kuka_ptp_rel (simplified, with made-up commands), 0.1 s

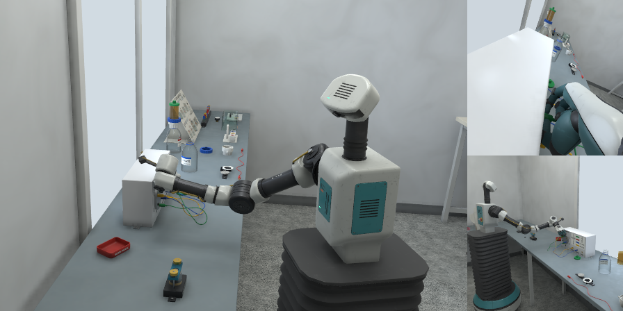R joints 45 32 56 -24 -89 94, 507 -650 128, 17 -25 -95, -37 -91 17, 1, tips 15 36 105, 20 58 108, 7 46 62, -10 44 55, -23 43 50. Torso joints 318. Base. Camera 620 1159 896, -21 -93 -32, -98 20 5

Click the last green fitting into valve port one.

PTP_REL {A1 0.03, A2 -0.01, A3 -0.06, A4 -0.01, A5 0.03, A6 0.00}
GRIP(7.0)
SET_thumb({thumb_x -0.1, thumb_y -2.5, thumb_z 0.7})
SET_index({index_x -0.9, index_y 3.2, index_z -0.2})
SET_middle({middle_x 0.0, middle_y -0.5, middle_z 0.9})
